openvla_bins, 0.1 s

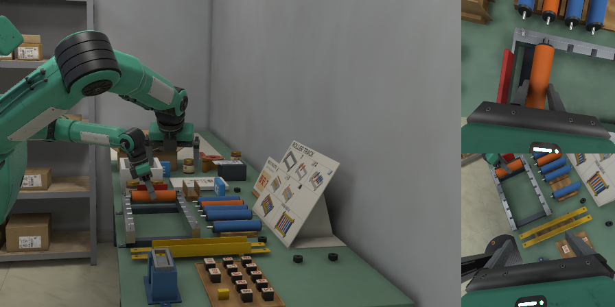R -154 21 1526, -2 74 68, 100 4 -2, 110. L -276 144 1999, 31 92 25, 22 19 -96, 37. Base. Camera 600, 3 -98 -19

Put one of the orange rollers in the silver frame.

128 128 128 128 128 128 255 128 132 128 128 128 128 1 128 128 128
